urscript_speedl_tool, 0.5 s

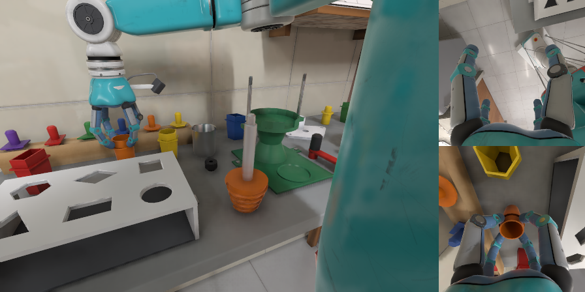R -208 169 395, -1 100 0, -51 0 -86, 37, tips 0 -26 123, 25 0 123, 0 25 123, -25 0 123. L -342 -88 -31, 0 100 0, 56 0 83, 126, tips 0 73 123, 73 0 123, 0 -73 123, -73 0 123. Base. Head -56 25. Camera 241, 0 43 90, 100 0 0

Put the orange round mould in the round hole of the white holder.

speedl(in_tool([0.000, 0.000, 0.000, 0.00, 0.00, 0.00]), a=5) # right
rq_move(214) # right
set_thumb([0.000, 0.014, -0.007]) # right
set_index([-0.022, 0.000, -0.010]) # right
set_middle([0.000, -0.021, -0.011]) # right
set_ring([0.021, 0.000, -0.011]) # right
speedl(in_tool([0.000, 0.000, 0.000, 0.00, 0.00, 0.00]), a=5) # left
rq_move(0) # left
set_thumb([0.000, 0.000, 0.000]) # left
set_index([0.000, 0.000, 0.000]) # left
set_middle([0.000, 0.000, 0.000]) # left
set_ring([0.000, 0.000, 0.000]) # left
set_base([0.000, 0.000, 0.000])
set_head([0.00, 0.00])
